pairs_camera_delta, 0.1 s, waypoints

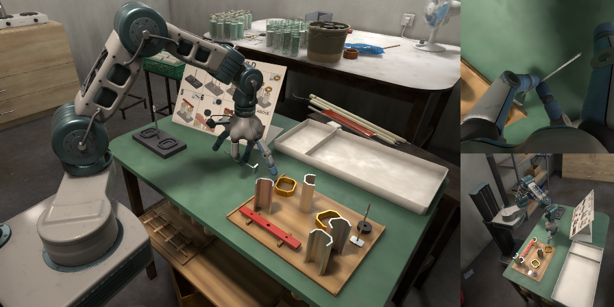R 40 19 951, -1 83 56, 59 -45 67, 0, tips 0 -9 158, 107 0 151, 0 10 159, -107 0 151. Base. Camera 602, 0 -83 -55

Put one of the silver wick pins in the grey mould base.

position x=+13 y=-5 z=-13 rotation rx=+0.4 ry=+0.1 rz=-0.7 thumb thumb_x=+0 thumb_y=+5 thumb_z=-3 index index_x=+0 index_y=+0 index_z=+0 middle middle_x=+0 middle_y=-9 middle_z=-4 ring ring_x=+0 ring_y=+0 ring_z=+0 | base forward=+0 left=+0 turn_left=+0.0
